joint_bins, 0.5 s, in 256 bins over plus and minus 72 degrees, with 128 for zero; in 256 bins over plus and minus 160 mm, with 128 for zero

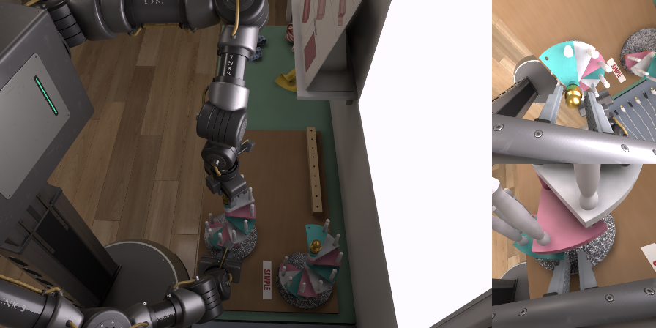R joints 47 4 -90 50 -36 10 26, 459 84 34, -9 70 -71, 99 14 0, 14. L joints 99 16 -126 112 -56 -3 -125, 450 149 255, 0 0 -100, 80 -59 0, 35. Torso joints 924. Base. Camera 651 -323 1140, -17 54 -82, 96 29 -1

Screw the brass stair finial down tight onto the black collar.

128 128 128 128 128 128 128 32 126 129 131 128 125 127 156 1 128 128 128 128
